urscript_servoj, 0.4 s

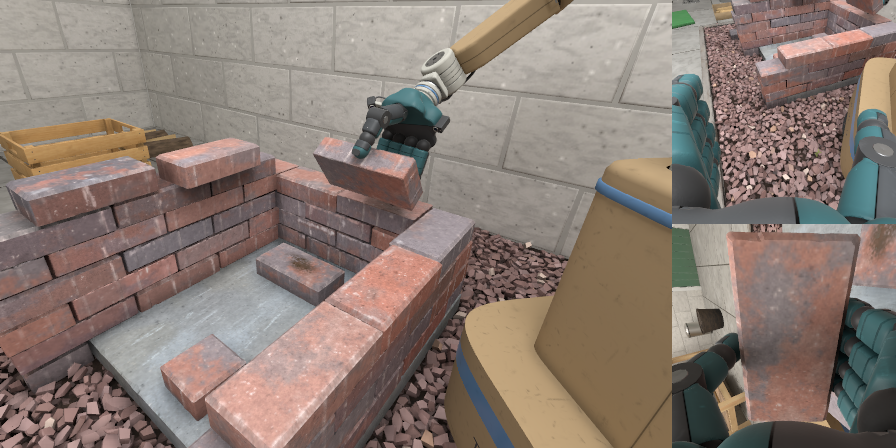R joints -25 51 85 139 -40 63, 330 -469 362, 65 48 -59, -43 -40 -81, 93, tips 0 -55 180, 43 63 184, 14 63 184, -14 63 184, -43 63 184. L joints -7 46 77 127 -72 -26, 377 356 412, 36 -86 -36, -93 -38 -1, 156, tips 0 97 180, 43 -93 183, 14 -93 183, -14 -93 183, -43 -93 183. Torso joints 177. Camera 513 159 581, -16 -87 -47, -99 16 4
servoj([-0.4387, 0.8895, 1.4873, 2.4184, -0.6904, 1.1070]) # right
rq_move(104) # right
set_thumb([0.000, -0.055, 0.180]) # right
set_index([0.043, 0.063, 0.184]) # right
set_middle([0.014, 0.063, 0.184]) # right
set_ring([-0.014, 0.063, 0.184]) # right
set_little([-0.043, 0.063, 0.184]) # right
servoj([-0.1171, 0.8110, 1.3421, 2.2251, -1.2589, -0.4509]) # left
rq_move(0) # left
set_thumb([0.000, 0.097, 0.180]) # left
set_index([0.043, -0.093, 0.183]) # left
set_middle([0.014, -0.093, 0.183]) # left
set_ring([-0.014, -0.093, 0.183]) # left
set_little([-0.043, -0.093, 0.183]) # left
set_torso([0.177])

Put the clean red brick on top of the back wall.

servoj([-0.5985, 0.9075, 1.4302, 2.6405, -0.8085, 0.8299]) # right
rq_move(128) # right
set_thumb([0.000, -0.040, 0.179]) # right
set_index([0.043, 0.051, 0.184]) # right
set_middle([0.014, 0.051, 0.184]) # right
set_ring([-0.014, 0.051, 0.184]) # right
set_little([-0.043, 0.050, 0.184]) # right
servoj([-0.1163, 0.8100, 1.3401, 2.2234, -1.2597, -0.4511]) # left
